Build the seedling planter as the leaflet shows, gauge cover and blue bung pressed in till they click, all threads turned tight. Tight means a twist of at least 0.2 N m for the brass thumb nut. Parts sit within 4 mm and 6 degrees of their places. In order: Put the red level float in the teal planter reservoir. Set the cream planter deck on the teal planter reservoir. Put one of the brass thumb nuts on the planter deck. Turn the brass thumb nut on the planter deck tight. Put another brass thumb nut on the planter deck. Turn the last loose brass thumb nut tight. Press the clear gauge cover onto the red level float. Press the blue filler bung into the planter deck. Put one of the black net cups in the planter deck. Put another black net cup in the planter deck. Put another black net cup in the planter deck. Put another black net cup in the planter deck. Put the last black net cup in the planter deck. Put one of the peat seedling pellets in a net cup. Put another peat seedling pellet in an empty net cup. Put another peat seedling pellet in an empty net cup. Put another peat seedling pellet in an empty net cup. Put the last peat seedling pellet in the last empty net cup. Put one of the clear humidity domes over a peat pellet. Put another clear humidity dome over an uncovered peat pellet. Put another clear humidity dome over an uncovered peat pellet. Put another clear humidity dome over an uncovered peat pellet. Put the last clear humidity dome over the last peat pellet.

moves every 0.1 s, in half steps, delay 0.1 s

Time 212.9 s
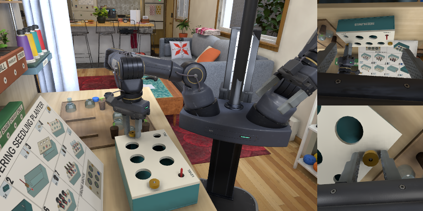C524 R479609413499600499406500534035e454562487 L577568394432573494509500400110e661497456

R503498500500464500500
hold
hold
hold
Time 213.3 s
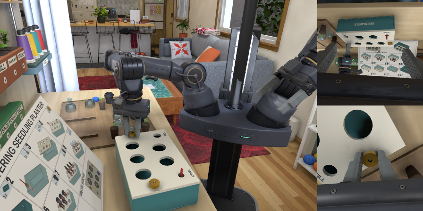C524 R479609413500600499402500519025e454562487 L577568394432573494509500400110e661497456

R501498502500500500492
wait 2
R503498500500546500500e500498500
R503498500500592500500
R503498500500616500500
R504498502499614498500e504478505
